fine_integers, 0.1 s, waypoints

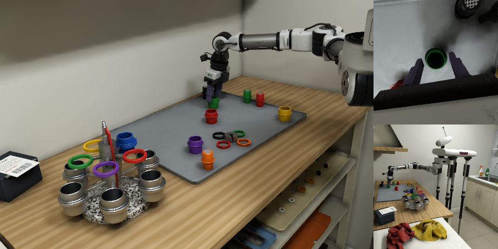R 857 -186 54, 20 3 -98, 11 -99 0, 57. Base. Camera 9 853 541, 63 -65 -41, -73 -68 -5
85716,-18556,5364,-31052,-1707,-3205,5665,0,0,0

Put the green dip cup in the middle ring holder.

85689,-18569,5119,-31063,-1818,-3259,2865,-17,64,-2
